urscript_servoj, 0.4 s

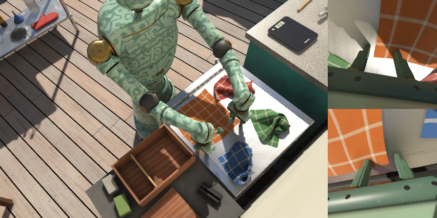R joints 64 -7 -14 47 142 129 59, 621 -121 14, 0 0 -100, 100 0 0, 50. L joints 74 4 -54 45 88 -116 -20, 620 111 13, -1 0 -100, -100 -1 1, 50. Torso joints 307. Base. Camera 901 -426 1177, -43 23 -87, 63 77 -10
servoj([1.1206, -0.1276, -0.2462, 0.8237, 2.4718, 2.2498, 1.0347]) # right
rq_move(139) # right
servoj([1.2872, 0.0768, -0.9429, 0.7879, 1.5377, -2.0201, -0.3469]) # left
rq_move(139) # left
set_torso([0.307])
set_base([0.000, 0.000, 0.0000])

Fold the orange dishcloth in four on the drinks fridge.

servoj([1.1225, -0.1285, -0.2440, 0.8191, 2.4726, 2.2460, 1.0355]) # right
rq_move(156) # right
servoj([1.2843, 0.0789, -0.9421, 0.7907, 1.5334, -2.0118, -0.3447]) # left
rq_move(165) # left
set_base([0.000, 0.000, 0.0001])
